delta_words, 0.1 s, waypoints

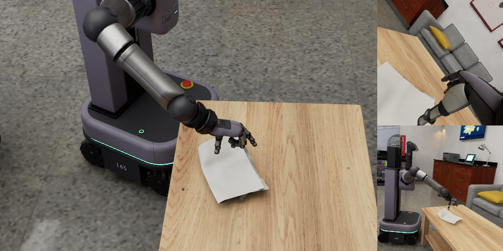R 70 1142 1181, 20 98 0, 98 -20 3, 61, tips 13 -11 103, 12 89 104, 6 36 62, -8 34 55. Camera 1699, -3 67 74, 100 5 0

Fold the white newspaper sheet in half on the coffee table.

R up 3 away 10 ccw 1 tipleft 1t500500500i500500500m500500500r500500500
